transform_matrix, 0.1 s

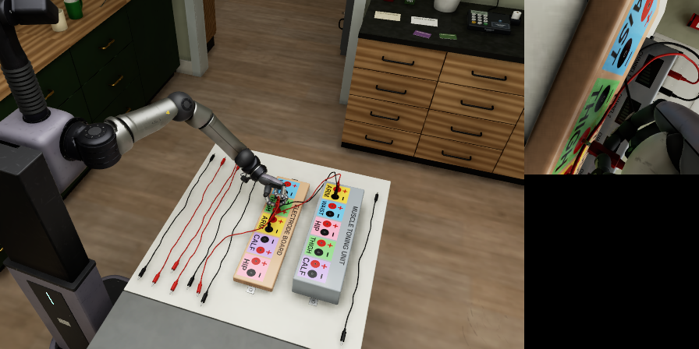R 336 -582 48, -76 -41 -51, 50 -87 -4, 1, tips 15 28 91, 15 47 93, 5 37 53, -9 37 47. Base. Camera -641 -885 1185, 67 25 -69, 35 -94 1
matrix: 0.422 0.498 -0.758 0.336 0.283 -0.866 -0.412 -0.582 -0.862 -0.041 -0.506 0.048; gripper: 0.001; thumb: 0.015 0.028 0.091; index: 0.015 0.047 0.093; middle: 0.005 0.037 0.053; ring: -0.009 0.037 0.047
base: 0.000 0.000 0.000

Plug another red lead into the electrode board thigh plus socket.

matrix: 0.426 0.498 -0.755 0.337 0.270 -0.867 -0.419 -0.581 -0.863 -0.025 -0.504 0.046; gripper: 0.000; thumb: 0.018 0.047 0.080; index: 0.019 0.029 0.079
